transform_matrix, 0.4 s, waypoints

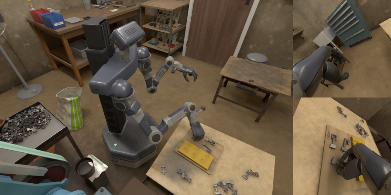R 547 -115 469, 0 1 -100, 65 -76 -1, 10, tips 15 29 124, 15 64 125, 6 43 75, -10 40 66, -22 39 60. L 465 290 661, 42 -1 -91, -91 1 -42, 32, tips 15 -23 125, 24 -70 126, 7 -70 125, -10 -41 66, -22 -39 59. Base. Camera 362 -805 1424, -18 72 -67, 97 23 -2
right matrix: 0.763 0.647 0.001 0.547 0.647 -0.763 0.008 -0.115 0.006 -0.006 -1.000 0.469; gripper: 0.010; thumb: 0.015 0.029 0.124; index: 0.015 0.064 0.125; middle: 0.006 0.043 0.075; ring: -0.010 0.040 0.066; little: -0.022 0.039 0.060
left matrix: -0.016 -0.907 0.420 0.465 -1.000 0.013 -0.009 0.290 0.003 -0.420 -0.907 0.661; gripper: 0.032; thumb: 0.015 -0.023 0.125; index: 0.024 -0.070 0.126; middle: 0.007 -0.070 0.125; ring: -0.010 -0.041 0.066; little: -0.022 -0.039 0.059
base: 0.000 0.000 0.000

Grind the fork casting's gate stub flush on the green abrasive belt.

right matrix: 0.763 0.647 0.001 0.546 0.647 -0.763 0.009 -0.115 0.007 -0.006 -1.000 0.468; gripper: 0.005; thumb: 0.015 0.034 0.124; index: 0.015 0.061 0.125; middle: 0.006 0.044 0.075; ring: -0.010 0.040 0.067; little: -0.021 0.040 0.060
left matrix: -0.016 -0.907 0.421 0.465 -1.000 0.014 -0.009 0.291 0.002 -0.421 -0.907 0.661; ring: -0.010 -0.041 0.067; little: -0.021 -0.040 0.059
